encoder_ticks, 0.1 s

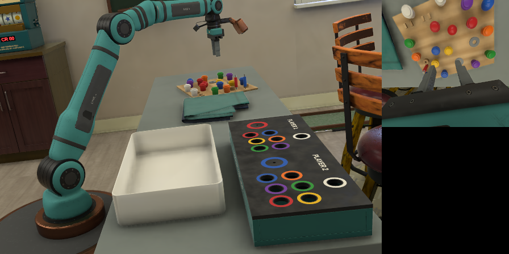R joints -35 31 61 0 88 31, 800 512 919, 0 0 -100, -6 100 0, 45. Base. Camera 393 -1473 1238, 11 94 -32, 98 -16 -12
1653,2403,2743,2047,3045,2404,45,0,0,2048

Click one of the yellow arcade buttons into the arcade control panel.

1650,2410,2793,2047,2989,2265,45,0,0,2048
